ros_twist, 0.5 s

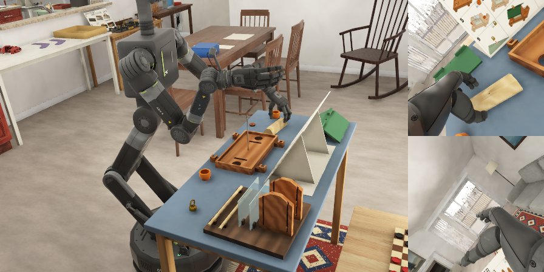R 541 -252 469, 79 60 9, 60 -80 8, 96, tips 15 -12 123, 21 106 124, 4 106 125, -13 107 122, -28 104 102. L 539 250 50, 0 0 -100, -91 41 0, 64, tips 15 -7 125, 24 -86 126, 6 -87 125, -10 -40 66, -21 -39 59. Base. Camera 655 -1562 860, -25 86 -44, 97 24 -8

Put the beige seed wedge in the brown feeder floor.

right_twist: {linear: {x: 0.000, y: 0.000, z: 0.000}, angular: {x: 0.00, y: 0.00, z: 0.00}}
right_gripper: {position: 0.096}
right_thumb: {thumb_x: 0.000, thumb_y: 0.000, thumb_z: 0.000}
right_index: {index_x: 0.000, index_y: 0.000, index_z: 0.000}
right_middle: {middle_x: 0.000, middle_y: 0.000, middle_z: 0.000}
right_ring: {ring_x: 0.000, ring_y: 0.000, ring_z: 0.000}
right_little: {little_x: 0.000, little_y: 0.000, little_z: 0.000}
left_twist: {linear: {x: -0.001, y: 0.000, z: -0.023}, angular: {x: 0.00, y: 0.00, z: 0.00}}
left_gripper: {position: 0.064}
left_thumb: {thumb_x: 0.000, thumb_y: 0.000, thumb_z: 0.000}
left_index: {index_x: 0.000, index_y: 0.000, index_z: 0.000}
left_middle: {middle_x: 0.000, middle_y: 0.000, middle_z: 0.000}
left_ring: {ring_x: 0.000, ring_y: 0.000, ring_z: 0.000}
left_little: {little_x: 0.000, little_y: 0.000, little_z: 0.000}
cmd_vel: {linear: {x: 0.000, y: 0.000}, angular: {z: 0.000}}
